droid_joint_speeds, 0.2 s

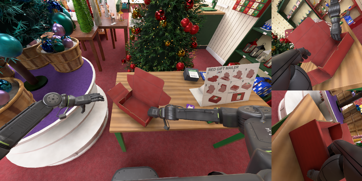R joints 59 49 -104 103 25 -25 14, 463 -135 34, 32 -12 -94, 35 94 -1, 3, tips 15 28 104, 16 46 106, 4 42 105, -10 39 101, -23 41 91. L joints 18 59 -28 101 105 -52 -60, 472 232 164, 13 -29 -95, -38 87 -32, 81, tips 13 31 89, 17 -110 89, 4 -111 91, -10 -111 88, -26 -105 69. Torso joints 801. Base. Head -3 49. Camera 131 -3 688, 66 -3 -75, -5 -100 0

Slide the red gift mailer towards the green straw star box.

[0.66, -0.18, -0.80, -0.30, 0.73, 0.69, -0.66, 1.00, -0.004, -0.004, 0.005, 0.000, 0.000, 0.000, 0.000, 0.000, 0.000, 0.000, 0.000, 0.000, 0.000, 0.000, 0.000, -0.22, 0.00, 0.12, 0.01, 0.07, 0.06, -0.63, 0.00, 0.000, 0.000, 0.000, 0.000, 0.000, 0.000, 0.000, 0.000, 0.000, 0.000, 0.000, 0.000, 0.000, 0.000, 0.000, 0.000, 0.000, 0.000, 0.00, 0.00, 0.00]
